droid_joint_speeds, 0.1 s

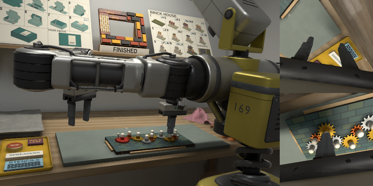R joints 84 20 -95 110 -98 86 -87, 351 -18 74, 0 0 -100, 4 100 0, 0. L joints 98 86 -95 121 92 -92 71, 338 369 150, 0 1 -100, -58 81 0, 60. Torso joints 387. Base. Camera -444 549 404, 87 -45 -18, -44 -89 9

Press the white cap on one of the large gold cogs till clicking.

[0.12, -0.11, 0.14, -0.27, 0.18, 0.11, -0.18, 1.00, 0.00, 0.01, 0.00, 0.01, 0.00, 0.00, 0.00, 0.46, 0.001, 0.000, 0.000, 0.00]
